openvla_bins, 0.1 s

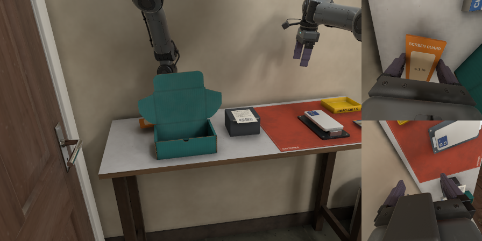R 499 -254 1211, -4 88 48, -8 48 -88, 94. L -77 -10 1263, -11 91 40, 20 41 -89, 78. Base. Camera 565, -7 -90 -43

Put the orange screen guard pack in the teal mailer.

128 128 128 128 128 128 255 123 118 123 129 112 123 205 128 128 128
